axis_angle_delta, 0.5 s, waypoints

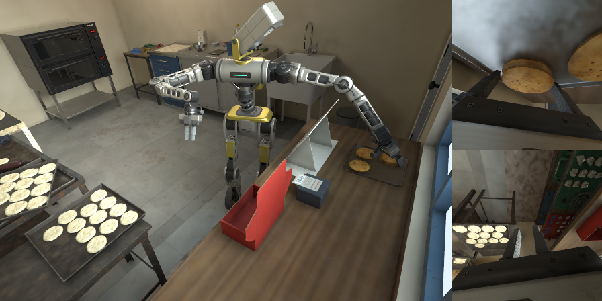R 435 -183 200, 42 1 -91, -3 100 -1, 25. L 132 806 25, -30 47 -83, -84 -55 0, 105. Base. Camera 1366 417 865, -75 -33 -57, -34 94 -9

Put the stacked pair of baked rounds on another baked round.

left position: 0.0 0.0 -0.4; gripper: 8.2
base: 0.0 0.0 0.0
